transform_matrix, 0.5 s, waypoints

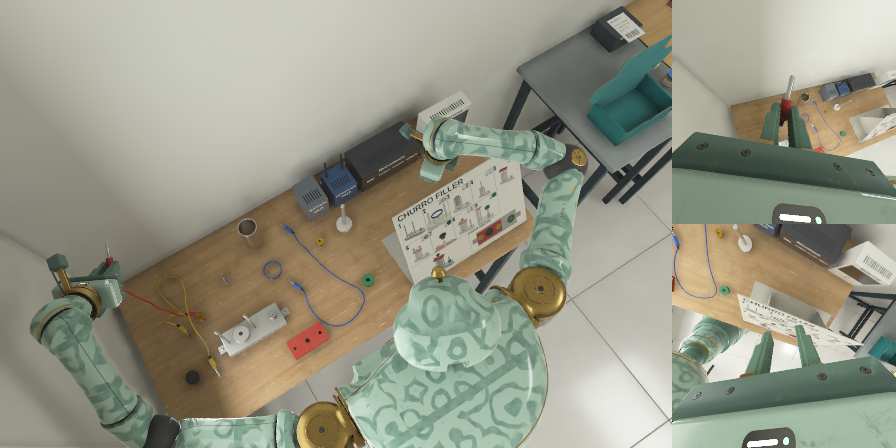R 411 -280 437, 14 -7 -99, 59 -80 14, 32. L 516 445 610, 63 -33 -70, -46 -89 1, 12. Base. Camera -30 193 1624, 35 -16 -92, -52 -85 -5
right matrix: 0.796 0.590 0.138 0.411 0.602 -0.796 -0.068 -0.280 0.069 0.137 -0.988 0.437; gripper: 0.032
left matrix: 0.626 -0.462 0.628 0.516 -0.319 -0.887 -0.334 0.445 0.711 0.009 -0.703 0.610; gripper: 0.012
base: 0.000 0.000 0.000

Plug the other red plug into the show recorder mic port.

right matrix: 0.791 0.597 0.137 0.411 0.608 -0.792 -0.054 -0.280 0.076 0.126 -0.989 0.437
left matrix: 0.591 -0.411 0.694 0.520 -0.267 -0.912 -0.312 0.442 0.761 -0.001 -0.648 0.667; gripper: 0.000
